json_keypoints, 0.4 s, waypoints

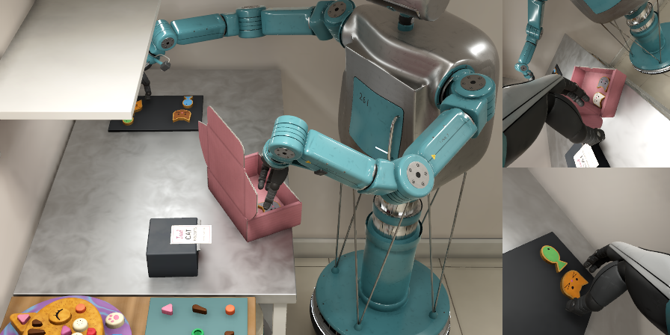R 586 -572 923, -2 -4 -100, 91 -41 0, 72, tips 15 3 124, 21 90 125, 4 90 125. L 573 148 1047, 29 -3 -96, 51 85 13, 62, tips 15 -9 124, 21 -85 125, 4 -85 126. Base. Camera 1224 1133 2015, -42 -68 -60, -85 52 0
{"right": {"points": [588.2, -566.6, 1042.9, 544.4, -553.1, 922.9, 627.9, -590.5, 923.1], "thumb": [15.1, 3.5, 124.2], "index": [21.0, 90.2, 125.4], "middle": [3.7, 89.9, 125.3]}, "left": {"points": [538.0, 150.8, 1161.8, 593.6, 182.3, 1052.3, 551.6, 112.8, 1041.6], "thumb": [15.3, -8.5, 124.2], "index": [21.0, -85.3, 125.4], "middle": [4.4, -85.4, 125.7]}, "base": [0.0, 0.0, 0.000]}

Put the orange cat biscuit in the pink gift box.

{"right": {"points": [588.4, -565.9, 1031.5, 544.1, -552.8, 911.6, 628.4, -589.7, 911.7], "thumb": [15.2, 5.5, 124.2], "index": [21.0, 88.8, 125.4], "middle": [3.7, 88.5, 125.3]}, "left": {"points": [538.2, 150.9, 1161.6, 593.9, 182.7, 1052.1, 551.6, 112.7, 1041.3], "thumb": [15.5, -7.5, 123.9], "index": [20.9, -85.6, 125.4], "middle": [4.4, -85.6, 125.7]}}
